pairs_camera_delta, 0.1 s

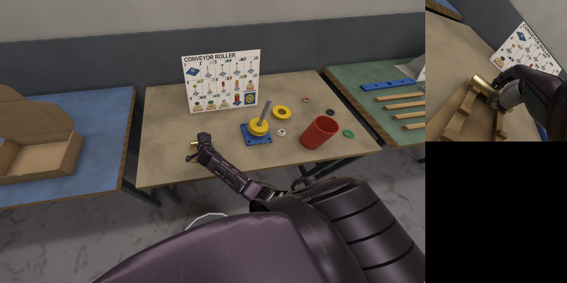R -56 3 770, -5 21 98, -14 -97 20, 20, tips 13 23 104, 20 55 106, 5 55 105, -8 34 52, -18 33 47. Base. Camera 693, 0 -52 -85

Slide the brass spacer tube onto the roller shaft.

position x=+0 y=+0 z=-1 grip=-14 thumb thumb_x=+2 thumb_y=+15 thumb_z=-5 index index_x=-2 index_y=-10 index_z=-3 middle middle_x=+0 middle_y=-9 middle_z=-3 ring ring_x=+0 ring_y=+0 ring_z=-2 little little_x=+1 little_y=+0 little_z=-2 | base forward=+0 left=+0 turn_left=+0.0
